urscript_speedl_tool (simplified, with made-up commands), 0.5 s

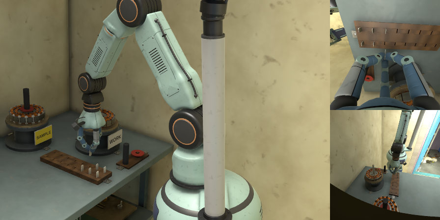R -216 715 1399, 0 100 0, -52 0 85, 1, tips 0 -7 146, 6 4 145, -10 6 147. Base. Camera 806, 3 37 93, 100 -7 0

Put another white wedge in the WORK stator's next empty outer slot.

speedl(in_tool([-0.125, 0.097, -0.144, 0.01, 0.00, -0.32]), a=5)
rq_move(255)
set_thumb([0.000, 0.000, 0.000])
set_index([0.000, 0.000, 0.000])
set_middle([0.000, 0.000, 0.000])
set_base([0.000, 0.000, 0.000])
